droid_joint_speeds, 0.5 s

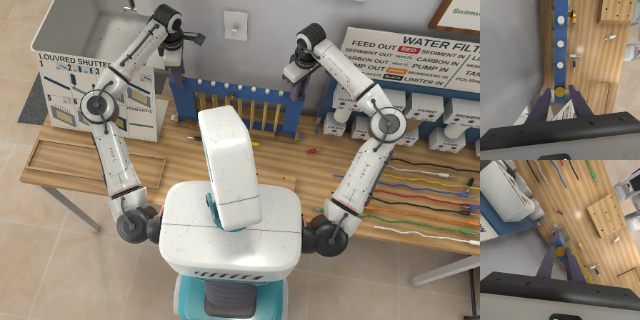R joints 119 28 -103 74 -66 98 -1, 525 -175 1054, 1 0 -100, -70 71 0, 25. L joints 115 26 -101 60 109 -102 -52, 564 210 1054, 0 0 -100, -100 -6 0, 46. Torso joints 303. Base. Camera -210 -33 2106, 42 2 -91, 6 -100 0

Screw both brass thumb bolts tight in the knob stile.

[-0.03, 0.01, 0.06, 0.00, -0.04, 0.03, -0.40, 0.72, 0.00, 0.00, 0.00, 0.00, 0.00, 0.00, 0.00, 0.64, 0.000, 0.000, 0.000, 0.000]
